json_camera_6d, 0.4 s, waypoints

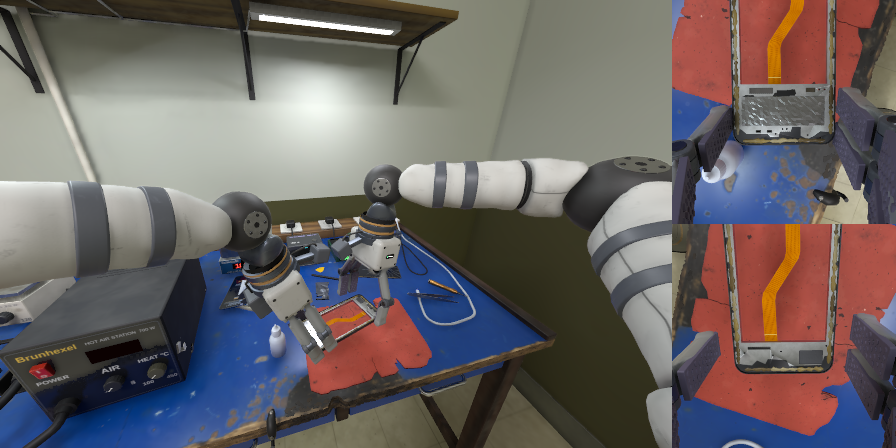R 52 154 442, -12 94 31, -54 -32 78, 90. L -44 180 383, 29 79 54, 55 32 -77, 73. Camera 1159, 0 -93 -38
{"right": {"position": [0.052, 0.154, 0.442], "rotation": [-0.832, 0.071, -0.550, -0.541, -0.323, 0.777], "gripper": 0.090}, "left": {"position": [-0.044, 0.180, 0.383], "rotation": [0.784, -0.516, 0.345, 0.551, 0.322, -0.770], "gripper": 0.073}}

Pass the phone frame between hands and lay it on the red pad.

{"right": {"position": [0.075, 0.121, 0.463], "rotation": [-0.879, 0.094, -0.467, -0.470, -0.333, 0.817], "gripper": 0.090}, "left": {"position": [-0.037, 0.185, 0.390], "rotation": [0.784, -0.517, 0.344, 0.551, 0.323, -0.770], "gripper": 0.063}}
